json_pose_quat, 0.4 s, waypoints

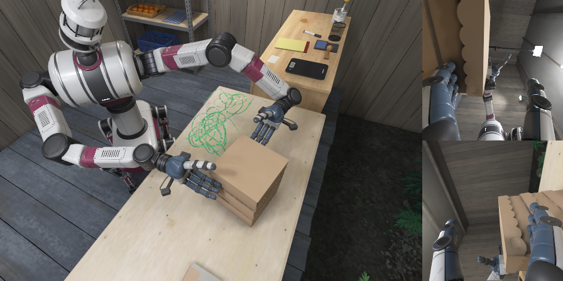R 794 312 236, 65 76 2, -3 4 -100, 126, tips 0 -75 145, 23 74 147, 0 74 147, -23 74 147. L 676 503 239, 53 -85 -1, 1 -1 100, 126, tips 0 75 145, 23 -74 146, 0 -74 146, -23 -74 147. Camera 1114 234 806, -62 16 -76, 30 95 -5
{"right": {"position": [0.794, 0.312, 0.236], "rotation": [0.674, -0.652, 0.259, -0.231], "gripper": 0.126, "thumb": [0.000, -0.075, 0.145], "index": [0.023, 0.074, 0.147], "middle": [0.000, 0.074, 0.147], "ring": [-0.023, 0.074, 0.147]}, "left": {"position": [0.676, 0.503, 0.239], "rotation": [0.676, 0.684, 0.195, 0.191], "gripper": 0.126, "thumb": [0.000, 0.075, 0.145], "index": [0.023, -0.074, 0.146], "middle": [0.000, -0.074, 0.146], "ring": [-0.023, -0.074, 0.147]}}

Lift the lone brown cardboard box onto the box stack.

{"right": {"position": [0.790, 0.316, 0.231], "rotation": [0.680, -0.647, 0.263, -0.222], "ring": [-0.023, 0.071, 0.148]}, "left": {"position": [0.677, 0.501, 0.233], "rotation": [0.682, 0.679, 0.194, 0.193], "index": [0.023, -0.070, 0.148], "middle": [0.000, -0.072, 0.148], "ring": [-0.023, -0.073, 0.147]}}
